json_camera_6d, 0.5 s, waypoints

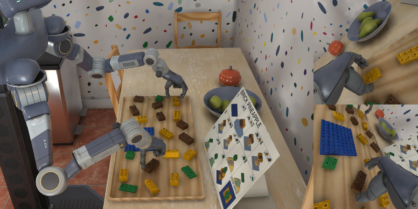R -21 211 1427, 2 85 53, 60 -44 67, 83, tips 15 -2 124, 24 96 126, 6 96 125, -10 40 66, -22 39 60. L 93 -45 1825, 2 85 53, -100 5 -5, 50, tips 15 -14 124, 24 -79 125, 6 -79 125, -10 -40 66, -21 -39 59. Base. Camera 1734, -2 -84 -54
{"right": {"position": [-0.021, 0.211, 1.427], "rotation": [-0.796, -0.310, 0.519, 0.605, -0.435, 0.667], "gripper": 0.083, "thumb": [0.015, -0.002, 0.124], "index": [0.024, 0.096, 0.126], "middle": [0.006, 0.096, 0.125], "ring": [-0.010, 0.040, 0.066], "little": [-0.022, 0.039, 0.060]}, "left": {"position": [0.093, -0.045, 1.825], "rotation": [0.068, 0.532, -0.844, -0.998, 0.053, -0.047], "gripper": 0.050, "thumb": [0.015, -0.014, 0.124], "index": [0.024, -0.079, 0.125], "middle": [0.006, -0.079, 0.125], "ring": [-0.010, -0.040, 0.066], "little": [-0.021, -0.039, 0.059]}, "base": [0.000, 0.000, 0.000]}

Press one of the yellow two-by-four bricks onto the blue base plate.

{"right": {"position": [-0.022, 0.211, 1.427], "rotation": [-0.795, -0.311, 0.521, 0.607, -0.437, 0.664], "gripper": 0.084, "thumb": [0.015, -0.002, 0.124], "index": [0.023, 0.096, 0.125], "middle": [0.006, 0.096, 0.125], "ring": [-0.010, 0.040, 0.066], "little": [-0.021, 0.039, 0.060]}, "left": {"position": [0.093, -0.031, 1.834], "rotation": [0.068, 0.532, -0.844, -0.998, 0.052, -0.047], "gripper": 0.040, "thumb": [0.015, -0.019, 0.124], "index": [0.024, -0.074, 0.125], "middle": [0.006, -0.075, 0.125], "ring": [-0.010, -0.040, 0.066], "little": [-0.021, -0.039, 0.059]}, "base": [0.000, 0.000, 0.000]}
